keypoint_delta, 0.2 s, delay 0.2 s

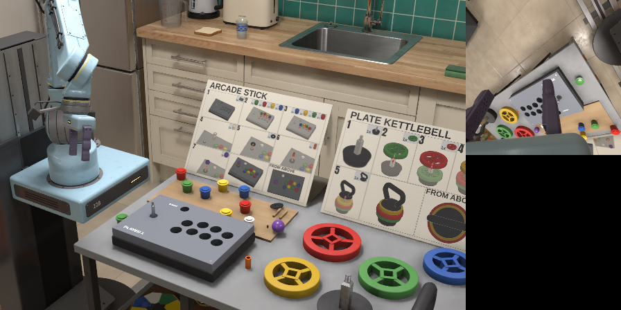R -369 633 1307, -7 95 -31, -55 22 81, 72. Camera 912, 0 44 90, 100 -1 0

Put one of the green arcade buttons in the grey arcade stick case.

R500542500
